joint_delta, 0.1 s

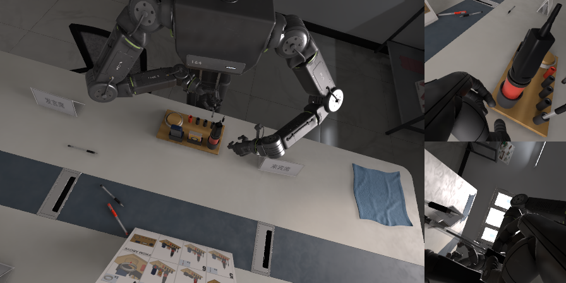R joints 31 40 -125 138 -73 -53 14, 167 35 229, 84 42 -34, -38 91 17, 1, tips 15 29 90, 16 47 92, 5 38 54, -9 36 47, -19 35 43. L joints 13 55 -46 118 83 -70 4, 260 142 151, -69 -13 -71, -51 78 36, 11, tips 14 -23 90, 15 -56 91, 5 -36 62, -8 -33 56, -17 -33 50. Torso joints 829. Base. Camera 623 -45 935, -40 10 -91, -7 99 14

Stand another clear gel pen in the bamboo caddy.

R507478493451491551466499t501504498i501495497m500500500r500500500l501500501 L500499500499500500499501t500500500m500500500r500500500l500500500 B500500500
